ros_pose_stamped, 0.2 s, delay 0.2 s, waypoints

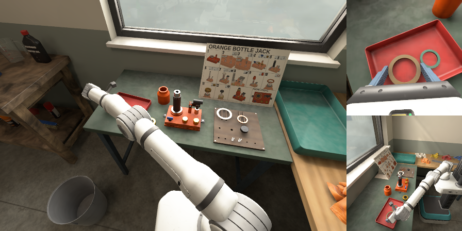R 643 524 11, 46 -30 -84, -56 -83 0, 87. Base. Camera 2 156 684, 65 5 -75, 8 -100 0
pose: {position: {x: 0.6426, y: 0.5242, z: 0.0115}, orientation: {x: 0.917, y: -0.279, z: 0.274, w: 0.081}}
gripper: {position: 0.0867}
base: {forward: 0.0000, left: 0.0000, turn_left: 0.000}

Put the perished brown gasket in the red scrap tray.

pose: {position: {x: 0.6429, y: 0.5242, z: 0.0124}, orientation: {x: 0.917, y: -0.279, z: 0.274, w: 0.081}}
gripper: {position: 0.0957}
